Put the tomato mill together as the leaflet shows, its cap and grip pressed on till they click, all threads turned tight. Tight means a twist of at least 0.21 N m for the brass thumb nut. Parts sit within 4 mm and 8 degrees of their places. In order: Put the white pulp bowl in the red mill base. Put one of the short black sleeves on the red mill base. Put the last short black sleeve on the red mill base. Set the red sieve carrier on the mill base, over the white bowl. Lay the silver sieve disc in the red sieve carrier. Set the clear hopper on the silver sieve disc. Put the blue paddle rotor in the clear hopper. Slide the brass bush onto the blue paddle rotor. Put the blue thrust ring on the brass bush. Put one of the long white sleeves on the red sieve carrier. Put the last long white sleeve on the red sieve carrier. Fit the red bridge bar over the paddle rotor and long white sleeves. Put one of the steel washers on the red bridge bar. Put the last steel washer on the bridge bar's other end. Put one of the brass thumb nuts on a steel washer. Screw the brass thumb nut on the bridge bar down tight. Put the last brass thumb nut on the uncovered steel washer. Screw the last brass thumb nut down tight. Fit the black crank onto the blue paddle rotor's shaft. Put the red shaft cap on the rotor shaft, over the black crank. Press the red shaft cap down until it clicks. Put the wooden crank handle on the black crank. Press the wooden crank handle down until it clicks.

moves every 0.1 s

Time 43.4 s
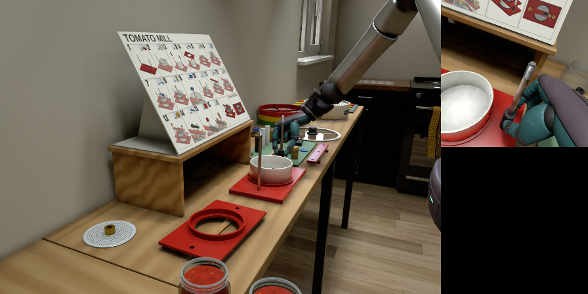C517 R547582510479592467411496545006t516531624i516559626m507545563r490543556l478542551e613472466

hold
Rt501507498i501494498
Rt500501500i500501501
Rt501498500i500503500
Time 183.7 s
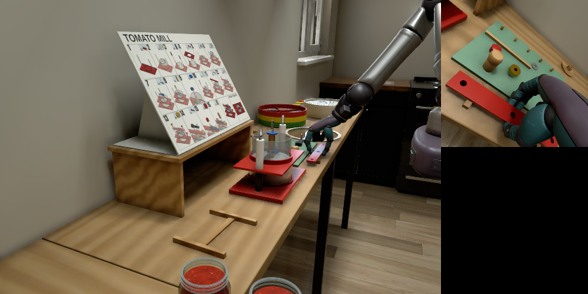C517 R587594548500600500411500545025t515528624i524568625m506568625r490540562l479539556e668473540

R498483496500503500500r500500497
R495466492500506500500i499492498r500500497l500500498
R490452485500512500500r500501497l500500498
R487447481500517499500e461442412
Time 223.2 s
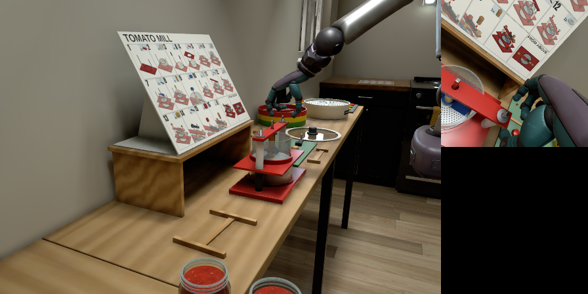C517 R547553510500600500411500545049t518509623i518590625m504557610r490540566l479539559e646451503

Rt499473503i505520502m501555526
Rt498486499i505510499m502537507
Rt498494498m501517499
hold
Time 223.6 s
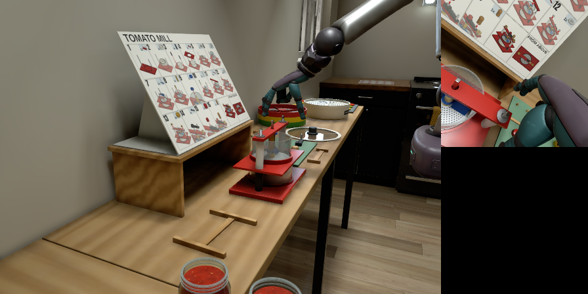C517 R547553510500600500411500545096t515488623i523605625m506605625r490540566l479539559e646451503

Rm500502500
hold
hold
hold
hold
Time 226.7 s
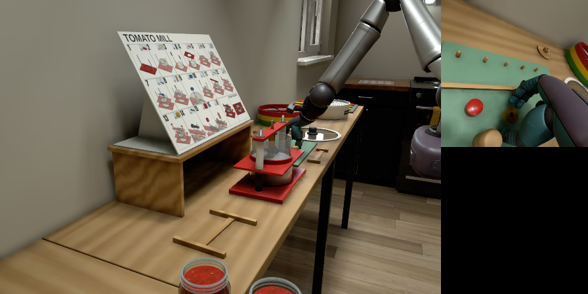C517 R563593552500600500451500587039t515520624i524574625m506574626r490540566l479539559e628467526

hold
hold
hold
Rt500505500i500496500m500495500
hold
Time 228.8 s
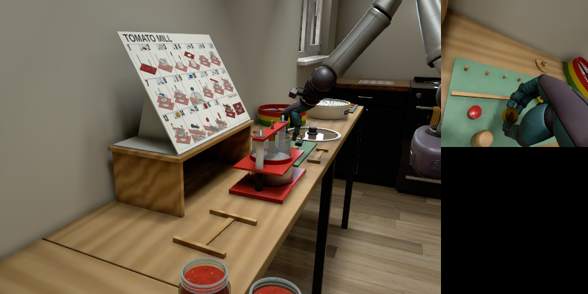C517 R561578548500600500441500581019t515529624i523564625m506561626r490540560l479539554e634459517

R486456469500477500500t501517495i499492498m500491496r500501497l500500498e526481476
R485460464500477500500l500501498e525485481
R484461462500477500500e524489485
R484462460500477500500m500491496r499501499l500501499e524493491
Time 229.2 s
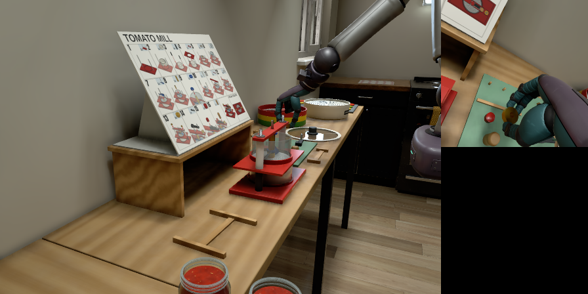C517 R555564536500600501422500562018t515529624i524564625m506561625r490541557l479540552e642454510

R483463459500476500500
R484464458500476500500
R483465457499476500500i499493498r500501499l500501500
R483468456499476500500e513506517
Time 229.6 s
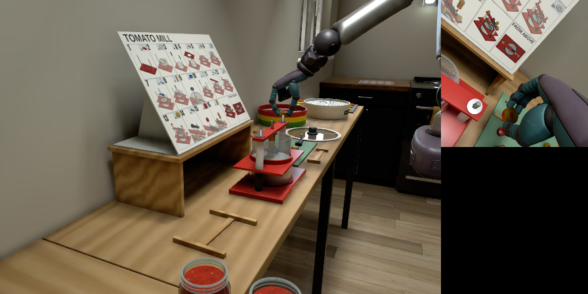C517 R549552521500600501407500538018t515529624i524564625m506561625r490542556l478541551e650452509

R482471454499477500500e507509522
R481477452500477500500e499511525
R480483451500477500500e490513525
R480489450500477500500
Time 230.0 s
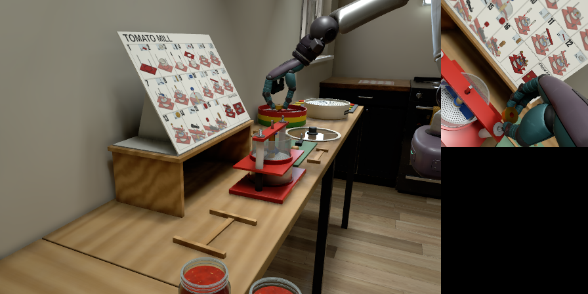C517 R542545505500600501401500511018t515529624i524564625m506561625r490543556l478542551e650456517

R480493449499476500500
R479494448499477500500
R479496449499477500500
R480497450500477501500e463522520
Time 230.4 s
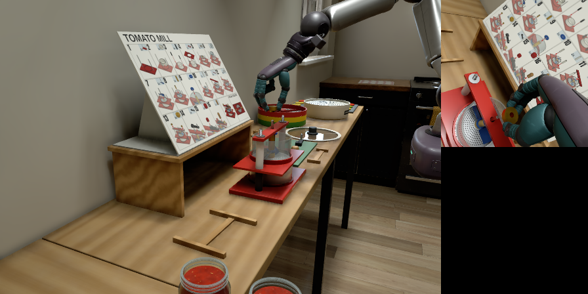C517 R534543488501600500401501484018t515529624i524564625m506561625r490543556l478542551e641461524

R481498452500477501500
R482499455500477501500
R483502459499478500500
R486507464499482500500
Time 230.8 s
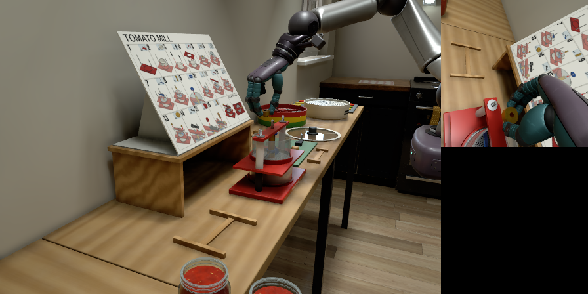C517 R528543472500600500409500458018t515529624i524564625m506561625r490543556l478542551e627470530

R489511471499487500500
R494509482
hold
hold
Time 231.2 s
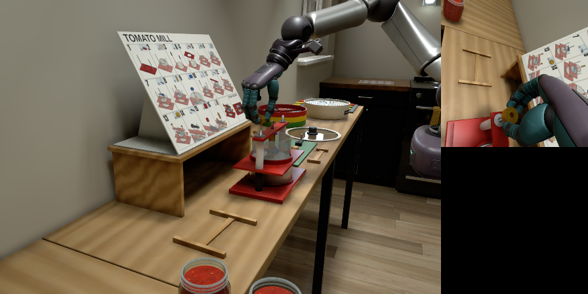C517 R525546466500600500413500450018t515529624i524564625m506561625r490543556l478542551e620474530

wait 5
R502499501
hold
hold
Rt500517495m500490496
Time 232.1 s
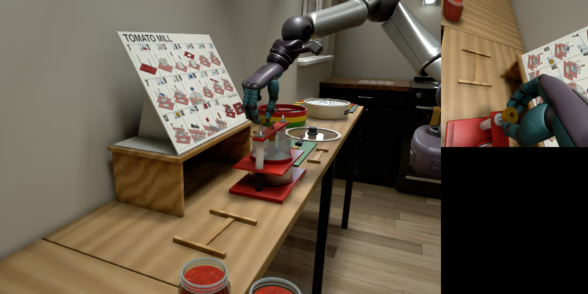C517 R525546466500600500413500450018t515529624i524564625m506561625r490543556l478542551e620474530

hold
hold
R501501500
R500504500
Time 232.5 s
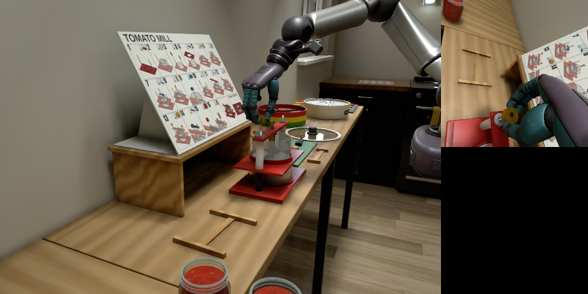C517 R525547466500600500413500450019t515529624i524564625m507561626r490543556l478542551e620474530

R500506500
R500506500
R501506500
R501506501
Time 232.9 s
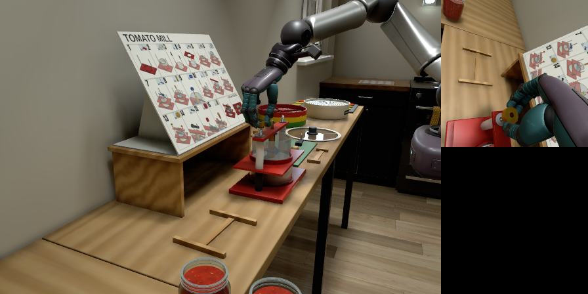C517 R525549466500600500413500450019t515529624i524564625m507561626r490543556l478542551e619475530

R501507501
R501506501
R502506500
R501506500e497504502
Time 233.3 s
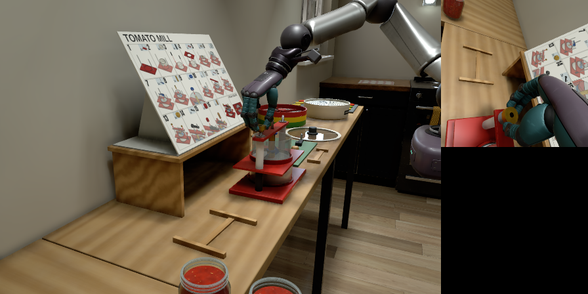C517 R525552466500600500413500450019t515529624i524564625m507561626r490543556l478542551e618475530

R501506500e497504502
R501504500e498504502
hold
hold
hold
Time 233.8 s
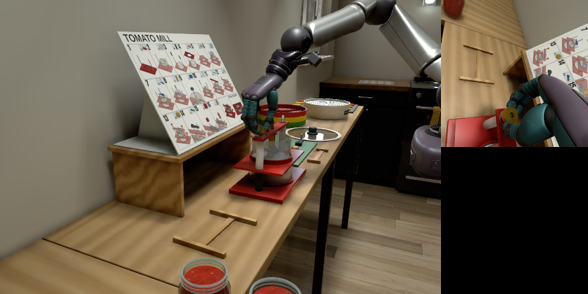C517 R525553466500600500413500450018t515528624i524563625m507561625r490543556l478542551e618476531

R501501500501519500500
R501502500501538499500
R502501500501552500500e513441413
R502500501500557501500
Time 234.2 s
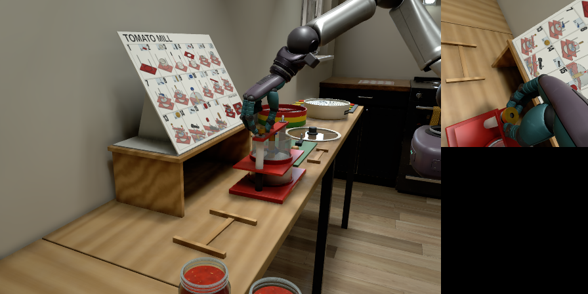C517 R525553466501600501402501482018t513528624i524563625m507560625r490543556l478542551e620463514

R502500502500559501500t503517495i499496499m499490495
R502500502500562501500e486490444
R502500501501565501500
R502499501501567501500
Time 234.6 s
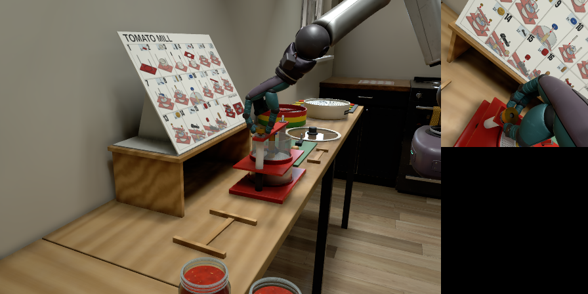C517 R525553467501600499413501550018t514528624i523563625m507560625r490543556l478542551e618457493

R502500500502567501500e459520468
R502500500501567501500
R502500500501567500500t504518495
R502500500501567500500
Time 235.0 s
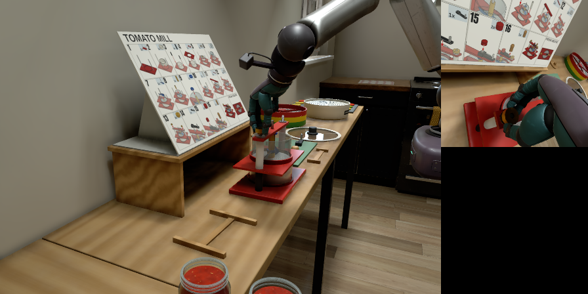C517 R526553467500600499474501597019t513528624i523563625m506560625r490543556l478542551e604464483

R501500499501567499500e456538478
R501500499501567500500
R501500500501567499500e467537476
R501500500501567500500e474533469
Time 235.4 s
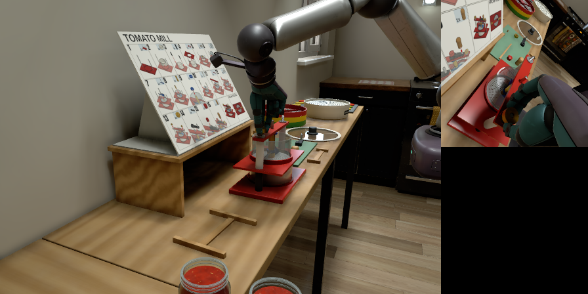C517 R526553466500600500550500587019t514528624i523563625m506560625r490543556l478542551e591476476

R500500500500557500500e481527471
R500499500500536500500
R500499500500517500500
hold
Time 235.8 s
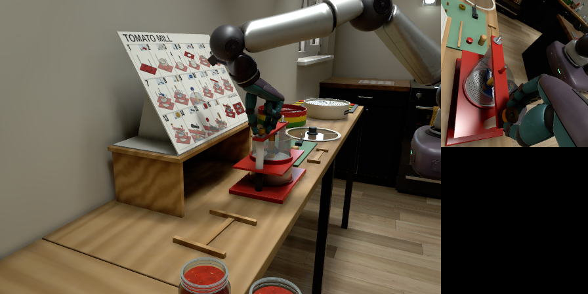C517 R526553466500600500586500551018t514529624i523564625m506561625r490543556l478542551e587483469

R501500501t504517495i500493498m499489495
hold
R501499500
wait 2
R501499501
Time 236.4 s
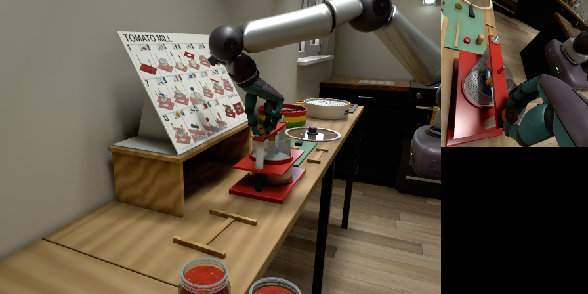C517 R526553466500600501586499550018t515529624i525564625m506561625r490543556l478542551e587483469

Rt503515496i498494498m500490496
Rt501507498i499497499m500496498
Rt500499500i500501500m500501500
Rt500497500i501502500m500503500
Rt500496500i501504500m500504500
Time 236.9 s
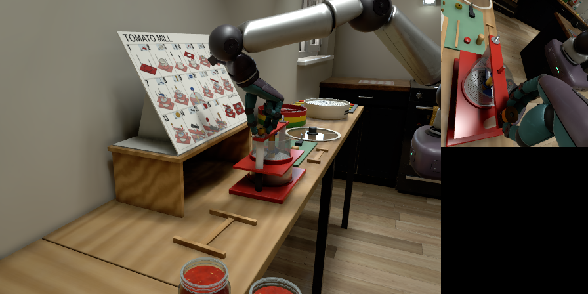C517 R526553466500600501586500550023t515527624i525566625m506564625r490543556l478542551e587483469

Rt500493500i500507500m500509500r500498502l500499502
Rt500496500i499505500m500508500r500499504l500499503
Rm500505500l501497504
R502499500500499500500r500499506l501499505
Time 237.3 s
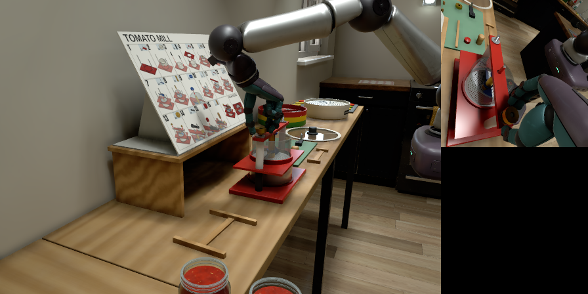C517 R525553466500600501586500550034t515522624i524572625m506572625r490541560l478539555e587483469

R502500501500484500500r500499505e508492489
R501500501500462500500r500499505l500500503
R501499501500443500500r500500502
R501499501500434500500r500500501l500500502
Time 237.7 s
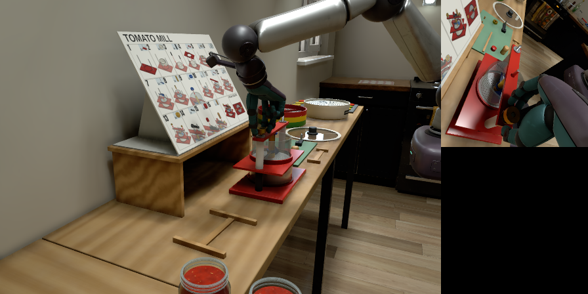C517 R525553466500600500557500582034t515522624i524572625m506572625r490540565l478539559e592477465

R501498501500432500500
R501499501500431500500
R501498500500431500500
R502499500501430500500e544466524
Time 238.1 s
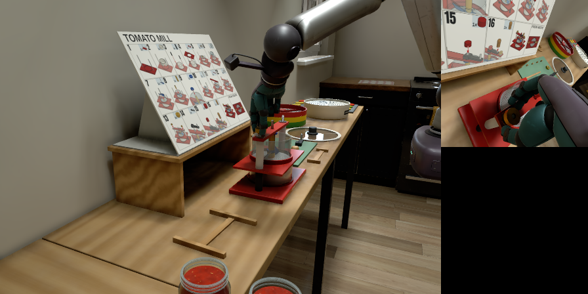C517 R525553466501600500479500598034t515522624i524572625m506572625r490540566l478539560e606464468

R502499500500431501500
R502499499500431501500
R502498499500434501500
R502498499500438501500
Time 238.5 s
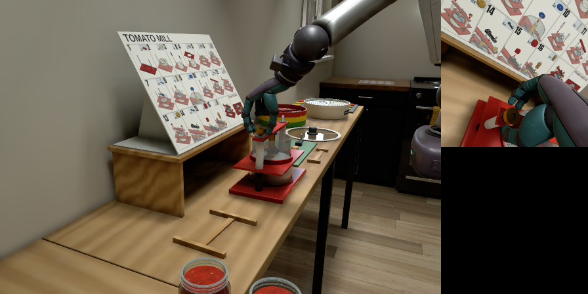C517 R525553466501600500416500554034t515522624i524572625m506572625r490540566l478539560e619455477

R502499500500443500500
R501499500500446500500
R501499501499449501500e501509560
R500499501499450501500
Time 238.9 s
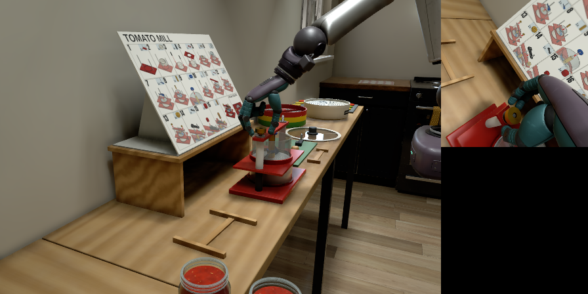C517 R525554466502600502400502493034t515522624i524572625m506572625r490540566l478539560e624454491

R500498501498448501500
R500496500498446501500
R500494501498441501500
R500494502498437501500e467587583
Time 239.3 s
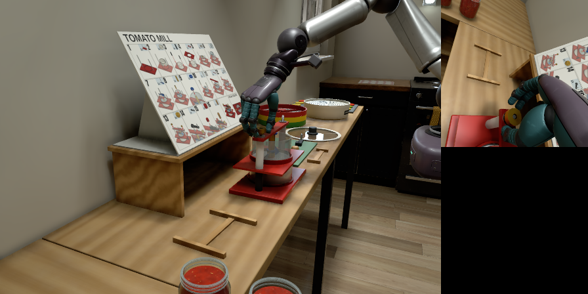C517 R525554465501600502425502434034t515522624i524572625m506572625r490540566l478539560e618469521

R501495502498433500500
R501497503498432499500
R502498502498431499500
R502499501499431499500
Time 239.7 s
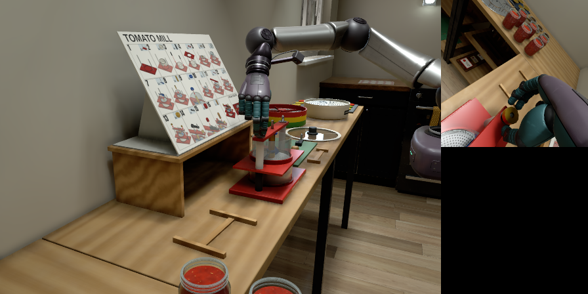C517 R525553466499600501495501400034t515522624i524572625m506572625r490540566l478539560e603496535

R502499501499430499500
R502499501500432499500e447532451
R502499500500442498500
R502499500500455498500
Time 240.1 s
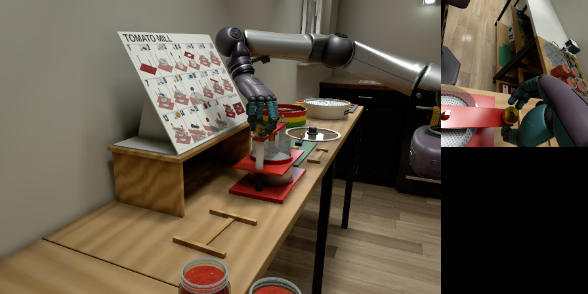C517 R525553466499600500565501424034t515522624i524572625m506572625r490540566l478539560e586507522

R502499501500465498500
R502499501500469499500e485494465
R502500501501473499500e493481465
R502499500501483500500
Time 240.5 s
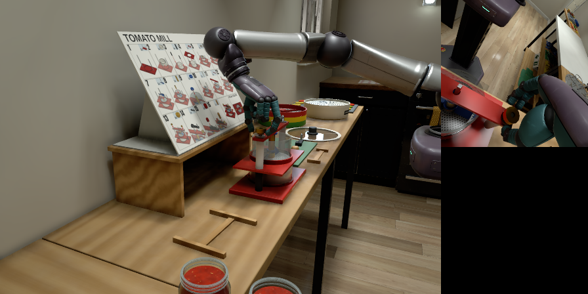C517 R525553466500600500588500452034t515522624i524572625m506572625r490540566l478539560e581506510

R502498501
R501498502500498500500
hold
hold
